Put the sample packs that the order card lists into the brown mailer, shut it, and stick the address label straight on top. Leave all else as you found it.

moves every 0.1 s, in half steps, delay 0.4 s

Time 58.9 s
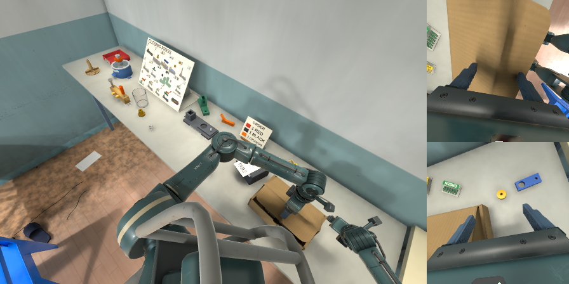C550 R638692306539585535567500426100e619631214 L585682320500600500426500433084e517625352

R480542559483502516500
R478540552489500511500
R479538542492500508500
R473536530495500505500
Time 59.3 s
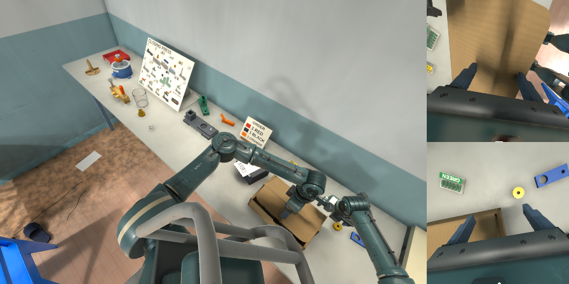C550 R637698321522595521567500426100e613635240 L585682320500600500426500433084e517625352

R473532516
R479518501
R486506490 L500504500
R494500492 L499512502
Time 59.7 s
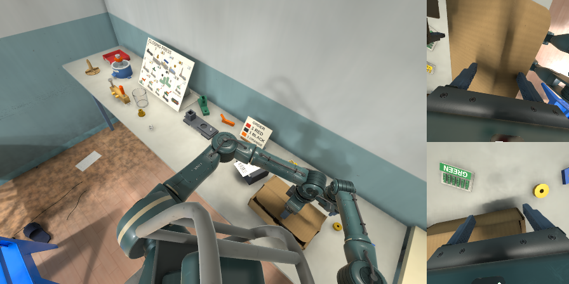C550 R631708335510599509567500426100e599642261 L585682320500600500426500433084e517625352

L500520506
R498502499499500502500 L503526511
L507528512
L511526513
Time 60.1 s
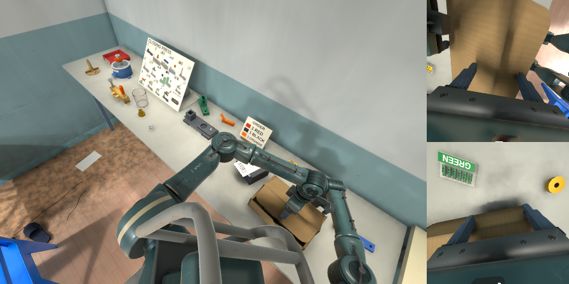C550 R627712336509599508567500426100e598644262 L585682320500600500426500433085e517625352

L514522516
L516520517502500499500
L518518519
L518514519
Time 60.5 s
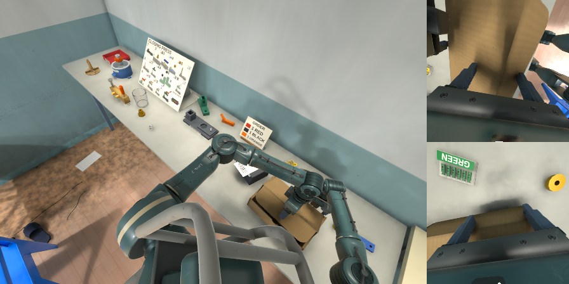C550 R626712336509599508567500425100e598644261 L585686321500600499426499433085e517628352

L516510517
L511506511
hold
hold
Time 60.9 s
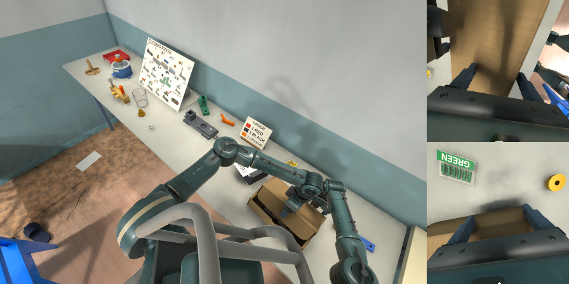C550 R626712336509599508567500425101e598644261 L588690324500600499426499433085e518630351

L499512504505500495500
L498520501508500492500
L495526503509502490500
L496526501511502489500e489500511
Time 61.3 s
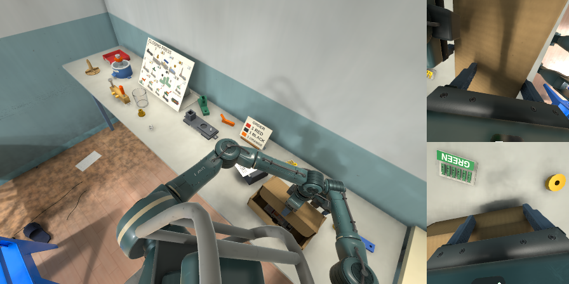C550 R626712336509599508567500425100e598644261 L590692325500600500426499433085e519631350

L496526499514500485500e486498513
L495526497515500481500e486498513
L493524496515500481500
L493522496515500483500
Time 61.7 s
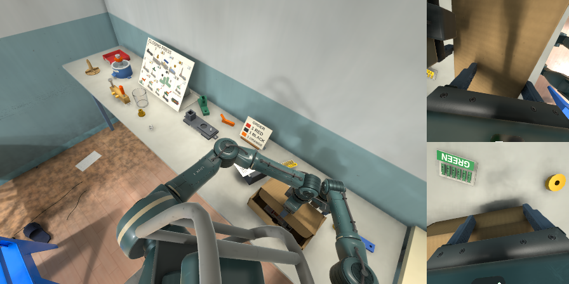C550 R626712336509599508567500425101e598644261 L589695325504600503425505434085e518632351

L493518494512500487500
L493514494509500490500
L497508497505500495500
hold
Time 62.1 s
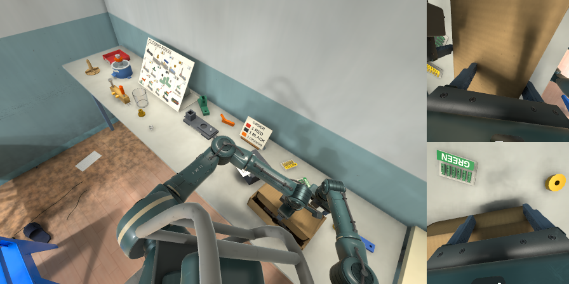C550 R626712336509599508567500425100e598644261 L588700324516598514427521436085e515632354

hold
R500500500 L495502497495500505507
L491504494491500510500
L490506491485500517500
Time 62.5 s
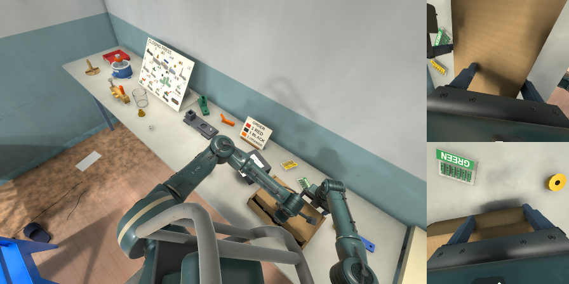C550 R626712336509599508567500426100e598644261 L587702323524595521429532437085e514632354

L488510491479500523500
L488510491476500527500
L491510494476500529500
L495510495479500525500
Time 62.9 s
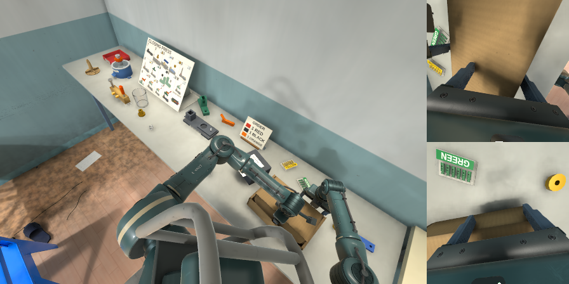C550 R626712335509599508567500426100e598644261 L586702323521596518428528437093e514632354

L497510497485500519500
L497512497491500510500
L499518498495500505500
L499514498
